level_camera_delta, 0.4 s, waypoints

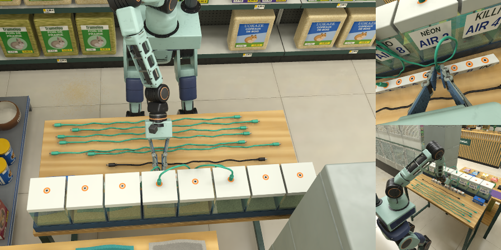R -18 1403 758, 6 71 -70, -100 0 -9, 12. Camera 2280, 5 82 56, 100 -6 0

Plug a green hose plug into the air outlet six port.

R500521502500500500488
